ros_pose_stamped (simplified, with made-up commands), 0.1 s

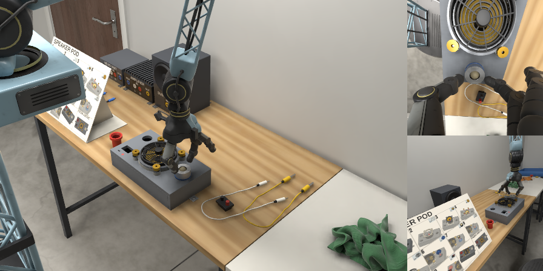R 464 -84 126, 3 0 -100, 98 17 3, 45, tips 0 -37 175, 30 109 168, 0 31 177, -30 109 168. Base. Camera -168 -977 996, 51 64 -58, 78 -62 0
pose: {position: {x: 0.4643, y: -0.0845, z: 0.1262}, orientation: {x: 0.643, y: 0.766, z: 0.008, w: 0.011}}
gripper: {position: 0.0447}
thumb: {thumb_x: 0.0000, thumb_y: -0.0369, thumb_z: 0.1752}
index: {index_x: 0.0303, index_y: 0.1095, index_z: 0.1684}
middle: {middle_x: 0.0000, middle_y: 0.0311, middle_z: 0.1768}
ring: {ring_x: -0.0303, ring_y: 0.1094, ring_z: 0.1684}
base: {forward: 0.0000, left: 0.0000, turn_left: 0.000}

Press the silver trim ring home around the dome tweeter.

pose: {position: {x: 0.4648, y: -0.0843, z: 0.1251}, orientation: {x: 0.644, y: 0.765, z: 0.015, w: 0.005}}
gripper: {position: 0.0000}
thumb: {thumb_x: 0.0000, thumb_y: -0.0173, thumb_z: 0.1675}
index: {index_x: 0.0303, index_y: 0.1187, index_z: 0.1618}
middle: {middle_x: 0.0000, middle_y: 0.0054, middle_z: 0.1633}
ring: {ring_x: -0.0303, ring_y: 0.1183, ring_z: 0.1618}
base: {forward: 0.0001, left: 0.0000, turn_left: 0.000}
